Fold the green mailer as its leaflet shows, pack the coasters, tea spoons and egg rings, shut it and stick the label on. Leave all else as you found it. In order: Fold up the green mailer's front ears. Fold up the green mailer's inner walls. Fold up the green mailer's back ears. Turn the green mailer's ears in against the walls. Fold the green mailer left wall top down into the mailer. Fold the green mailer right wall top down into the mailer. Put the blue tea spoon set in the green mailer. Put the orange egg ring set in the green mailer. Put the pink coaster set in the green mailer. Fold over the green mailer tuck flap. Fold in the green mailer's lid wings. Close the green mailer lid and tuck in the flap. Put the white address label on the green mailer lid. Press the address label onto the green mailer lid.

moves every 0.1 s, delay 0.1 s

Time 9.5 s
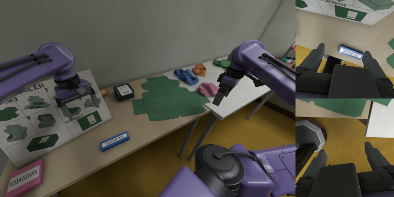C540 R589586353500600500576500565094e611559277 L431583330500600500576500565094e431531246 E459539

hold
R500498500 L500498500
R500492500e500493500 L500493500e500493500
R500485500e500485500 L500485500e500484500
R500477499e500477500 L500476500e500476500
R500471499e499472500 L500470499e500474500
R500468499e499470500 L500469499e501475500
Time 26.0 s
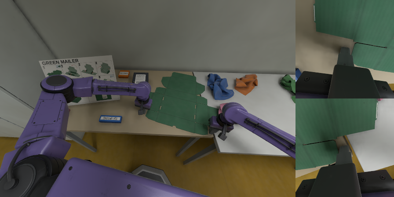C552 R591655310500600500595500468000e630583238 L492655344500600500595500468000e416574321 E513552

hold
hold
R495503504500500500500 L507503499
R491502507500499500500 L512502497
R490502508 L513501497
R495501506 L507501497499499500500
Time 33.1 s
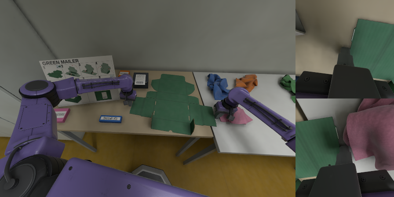C552 R609655335500600500599500483000e624585254 L469655359500600500599500483000e402575315 E513552

L506492501500500498500
R496502503 L507482500499500495500
L512473499499500492500e492494495
L518469498498500491500e494494496
R497502502 L528471496498500491500e502495501
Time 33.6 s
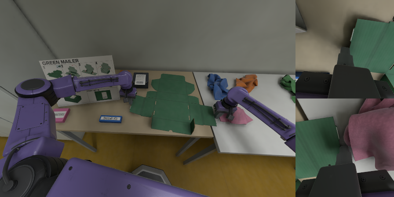C552 R609655336501600500599499483000e624585255 L470648359504600499599496484000e402573314 E513552

L538475495498500491500e507495504
R497502503 L550486492499500491500e519498511
R498502502 L556500491499500493500e526503514
R498502502500500501500 L554514492499500495500
L547525493500500498500
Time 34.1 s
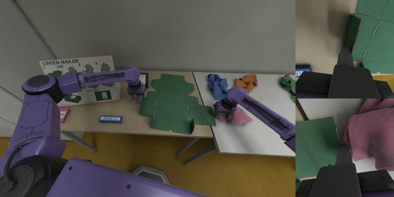C552 R609655336500600500599500483000e624585255 L491641356516599497597484484000e410571318 E513552

L534531495501500504500
L522532497502500510500e537508512
R497502502 L511525499502500514500e535505509
R495500502 L505518500502500513500
R494492502500500502500 L501510501502500509500
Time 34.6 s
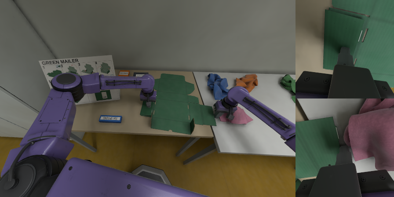C552 R609654336501600500599499483000e624585255 L501653354504600499599496484000e424574323 E513552

R491483503501500505500
R487473504501500507500
R481470505502500509500e502494498
R471470506502499509500e500494502 L500505500
R462475507502499509500e498497505
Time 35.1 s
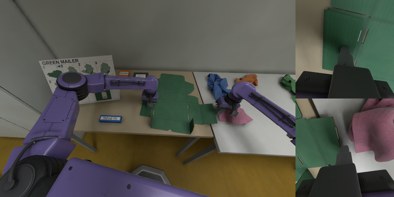C552 R605645337494600501598507483000e624582254 L501653354498600501599502484000e428573324 E513552

R450486509501499509500e494500512
R442501510501499508500e491506516
R445514510
R452524508500500502500
R466531506499500497500
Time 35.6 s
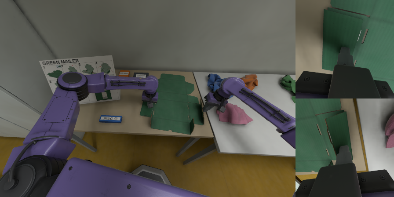C552 R584642340484599503597517484000e622583259 L502653354498600501599502484000e429574324 E513552

R479531504499500494500
R490522502499500495500
R497510501 L499502500500500498500
R504490500e502500497 L495486501498500492500
R512474499500500502500 L487468502497500486500
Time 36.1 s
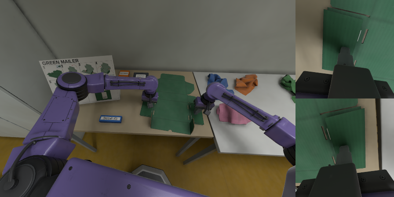C552 R576652341490599502598511483000e617586265 L501653354499600500599501484000e428573323 E513552

R526469496501500504500 L472463505498500485500
R539475493501500506500 L458472507498500488500e445498480
R548494491501500505500 L450493508e453505480
R547512493500500502500 L453511508499500499500e466510484
R526531496499500494500 L475530505501500507500
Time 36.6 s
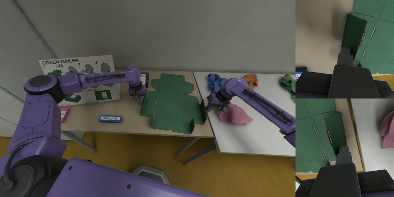C552 R594643338483599503597517483000e624583256 L484643357517599497597483484000e405572315 E513552

R501539500498500488500 L498540500502500512500
R484532502498500489500 L515531498502500511500
R482515504499500494500 L518514498
R487496503e496501506 L513496498
R491488501e499500501 L507487498500500499500e501498500
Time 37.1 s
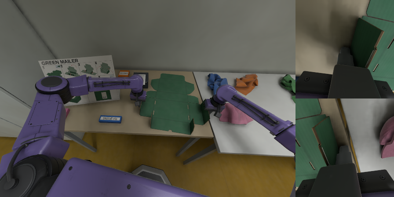C552 R591654339495600501598505483000e621585259 L486654356505600499599495484000e412574319 E513552

R492480501501500507500 L506480498499500493500
R489475502502499513500 L510476498498500487500
R484473502502499512500 L515473497498500488500
R483474502 L516474497
R495482500501500503500 L504480499
